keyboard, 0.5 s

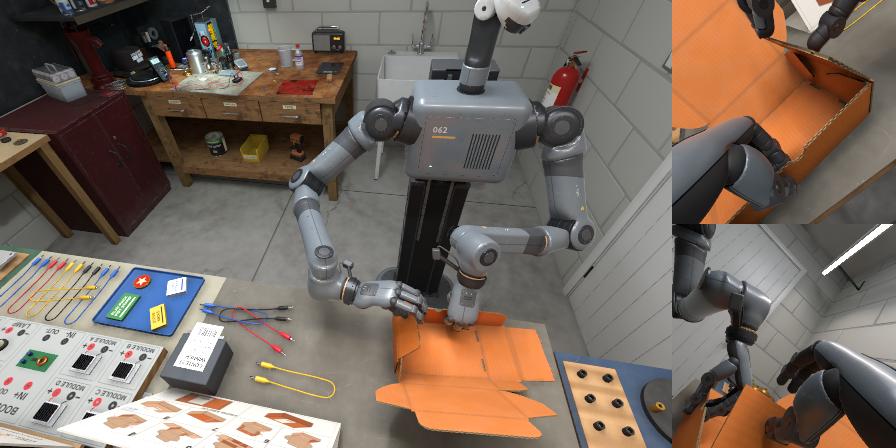R 148 681 394, 73 63 -26, 60 -77 -22, 41, tips 16 18 123, 26 76 125, 6 76 124, -15 76 121. L 267 787 434, 2 97 23, 23 -23 94, 0, tips 17 -36 123, 24 -51 124, 6 -49 123, -12 -46 120. Base. Camera 831, -3 70 71, 100 4 0

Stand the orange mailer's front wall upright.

R> a60 r28 w11 i2 e1 j6 x1
